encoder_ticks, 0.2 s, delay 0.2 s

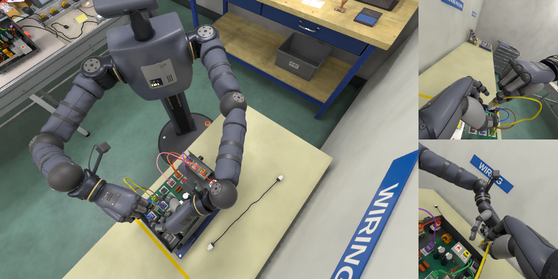R joints 80 45 -56 93 88 -58 -4, 628 -131 288, 24 30 -92, 63 68 38, 0, tips 15 40 125, 16 54 126, 7 45 63, -10 43 56, -22 42 51. L joints 87 2 -67 34 126 -69 5, 642 -115 267, -57 -64 -51, -76 65 3, 32, tips 15 -14 124, 15 -79 125, 6 -44 74, -10 -41 65, -22 -40 58. Torso joints 649. Base. Camera 762 62 862, -44 6 -90, 30 95 -8
2956,2560,1415,3101,3052,1389,2006,0,15,40,125,16,54,126,7,45,63,-10,43,56,-22,42,51,3037,2068,1288,2429,3484,1268,2104,32,15,-14,124,15,-79,125,6,-44,74,-10,-41,65,-22,-40,58,649,0,0,2048

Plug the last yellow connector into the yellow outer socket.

2953,2570,1419,3109,3057,1387,2005,0,16,52,120,18,41,121,7,45,63,-10,43,56,-21,41,52,3056,2069,1298,2391,3484,1232,2085,32,15,-15,124,15,-79,125,6,-44,74,-10,-40,66,-21,-39,60,649,0,0,2048
